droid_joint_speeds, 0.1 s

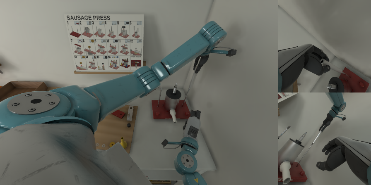R joints 24 -3 -63 81 -76 -44 99, 497 129 157, 77 34 -54, 55 6 83, 40, tips 15 19 124, 21 74 125, 4 74 125. L joints 72 12 -31 65 11 -96 43, 661 234 322, 3 -1 -100, -89 -46 -3, 11, tips 14 -35 123, 24 -60 125, 5 -61 125. Torso joints 424. Base. Head 47 42. Camera 91 61 627, 50 54 -67, 74 -68 0

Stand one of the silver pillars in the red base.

[0.01, -0.01, 0.00, -0.02, 0.00, 0.00, 0.00, 0.58, 0.000, 0.000, 0.000, 0.000, 0.000, 0.000, 0.000, 0.000, 0.000, 0.00, 0.00, 0.00, -0.02, 0.00, 0.02, -0.01, 1.00, 0.000, 0.000, 0.000, 0.000, 0.000, 0.000, 0.000, 0.000, 0.000, 0.000, 0.000, 0.000, 0.00, 0.00, 0.00]
